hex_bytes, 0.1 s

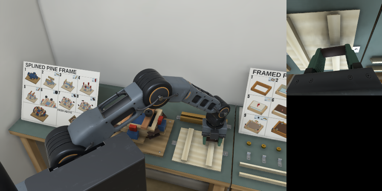R 259 838 749, 0 100 0, 98 0 -18, 51. Base. Camera 882, -3 61 79, 100 4 0

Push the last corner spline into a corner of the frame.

87A7847B1800800655907800800800
